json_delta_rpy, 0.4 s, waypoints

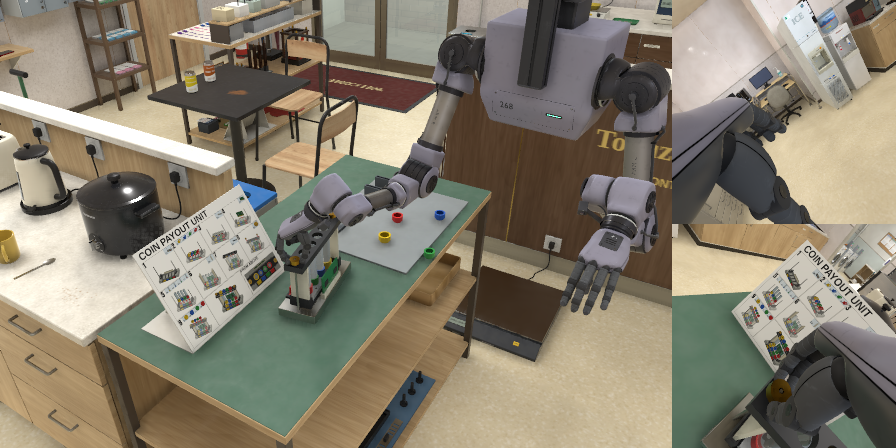R 546 -392 202, 0 1 -100, 54 -84 -1, 20, tips 14 29 124, 22 65 125, 5 63 125, -12 42 57, -28 39 51. L 470 294 367, 34 -3 -94, -94 -3 -33, 96, tips 15 12 123, 26 -105 124, 5 -106 125, -16 -106 122, -40 -102 103. Base. Camera 1458 512 1116, -65 -54 -53, -63 78 -3

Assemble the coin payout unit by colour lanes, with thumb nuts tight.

{"right": {"position": {"x": 1.5, "y": 0.4, "z": 1.1}, "rotation": {"roll": -0.7, "pitch": 0.4, "yaw": -50.8}, "grip": 0.06, "thumb": {"thumb_x": 2.6, "thumb_y": 14.1, "thumb_z": -3.9}, "index": {"index_x": -0.9, "index_y": -8.1, "index_z": -2.4}, "middle": {"middle_x": 0.0, "middle_y": -5.9, "middle_z": -2.5}, "ring": {"ring_x": 0.0, "ring_y": 1.0, "ring_z": -1.0}, "little": {"little_x": 0.2, "little_y": 0.2, "little_z": -0.4}}, "left": {"position": {"x": 0.2, "y": -0.3, "z": 0.1}, "rotation": {"roll": -0.1, "pitch": 0.0, "yaw": 0.0}}, "base": {"forward": -0.1, "left": 0.1, "turn_left": 0.0}}
